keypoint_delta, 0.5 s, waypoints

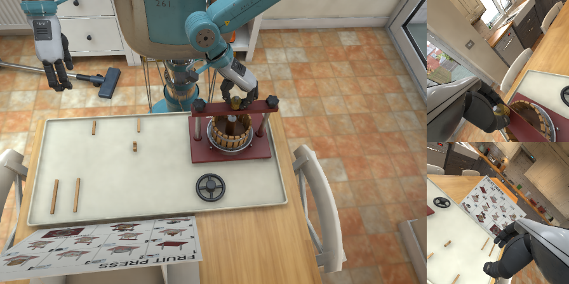R -307 571 481, 0 100 0, 10 0 -100, 44, tips 15 17 124, 21 76 125, 4 77 125. L 104 653 482, 0 100 0, -98 0 22, 21, tips 15 -26 124, 21 -63 126, 4 -62 125. Base. Camera 860, 6 88 48, 100 -6 0

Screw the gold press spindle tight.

R501500501500500503501499494t500499500i500500500m499500500 L499500500535500516465501483t502477492i499517494m500507497 B500501500
